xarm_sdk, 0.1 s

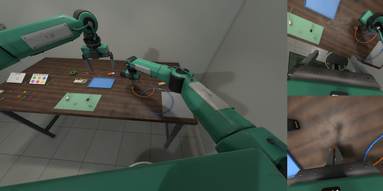R 783 0 835, 8 3 -100, -44 -89 -6, 5. L 625 158 1091, 0 0 -100, 0 -100 0, 110. Camera 136 -9 1381, 67 -8 -74, -12 -99 0
right.set_servo_cartesian([782.8, 0.0, 835.5, -176.3, -3.5, -26.5])
right.set_gripper_position(35)
left.set_servo_cartesian([624.9, 157.9, 1091.4, -180.0, 0.1, 0.0])
left.set_gripper_position(850)

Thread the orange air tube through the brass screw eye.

right.set_servo_cartesian([796.1, -5.9, 835.6, -174.0, -4.6, -31.7])
right.set_gripper_position(0)
left.set_servo_cartesian([625.0, 157.7, 1091.3, -179.9, 0.1, 0.0])
